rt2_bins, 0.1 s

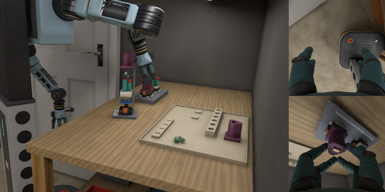R 445 -238 963, 32 -17 -93, 48 88 1, 36, tips 19 -25 131, 19 27 131, -19 7 126, -19 -7 126. L 182 249 588, 0 0 -100, 0 -100 0, 112, tips 19 66 131, 19 -66 131, -19 -66 131, -19 66 131. Base. Camera -372 -1151 1224, 63 73 -27, 77 -64 5

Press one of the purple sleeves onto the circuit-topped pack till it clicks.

0 128 128 126 128 128 128 207 128 128 128 128 128 128 128 128 128 128 128 128 128 128 128 128 128 128 0 128 128 128 128 128 128 128 128 128 128 128 128 128 128 128
